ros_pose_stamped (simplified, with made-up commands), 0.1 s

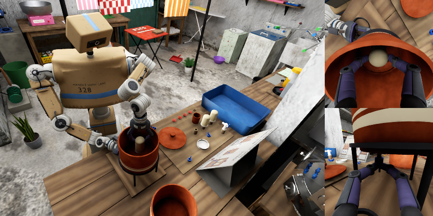R 487 158 90, 68 71 17, 73 -69 -2, 0, tips 0 -6 145, 0 7 146. L 500 174 220, 0 0 -100, 34 94 0, 40, tips 0 28 145, 0 -29 146. Base. Camera 1032 44 907, -70 30 -65, 33 94 9
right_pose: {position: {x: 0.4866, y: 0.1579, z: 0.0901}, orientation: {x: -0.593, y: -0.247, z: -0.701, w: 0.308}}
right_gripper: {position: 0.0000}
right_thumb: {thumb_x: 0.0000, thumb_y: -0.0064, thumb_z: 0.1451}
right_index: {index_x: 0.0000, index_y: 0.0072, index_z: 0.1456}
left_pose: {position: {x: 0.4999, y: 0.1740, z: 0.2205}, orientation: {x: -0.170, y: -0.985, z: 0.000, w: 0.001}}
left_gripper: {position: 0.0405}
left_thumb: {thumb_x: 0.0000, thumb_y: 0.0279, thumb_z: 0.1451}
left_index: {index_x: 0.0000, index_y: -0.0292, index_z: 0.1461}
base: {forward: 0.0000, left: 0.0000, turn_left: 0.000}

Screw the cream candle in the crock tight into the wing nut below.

right_pose: {position: {x: 0.4862, y: 0.1583, z: 0.0931}, orientation: {x: -0.593, y: -0.247, z: -0.702, w: 0.308}}
right_thumb: {thumb_x: 0.0000, thumb_y: 0.0187, thumb_z: 0.1300}
right_index: {index_x: 0.0000, index_y: -0.0307, index_z: 0.1186}
left_pose: {position: {x: 0.5000, y: 0.1742, z: 0.2204}, orientation: {x: -0.170, y: -0.985, z: -0.001, w: 0.001}}
left_gripper: {position: 0.0256}
left_thumb: {thumb_x: 0.0000, thumb_y: 0.0000, thumb_z: 0.1337}
left_index: {index_x: 0.0000, index_y: 0.0126, index_z: 0.1265}
base: {forward: 0.0000, left: -0.0001, turn_left: 0.000}
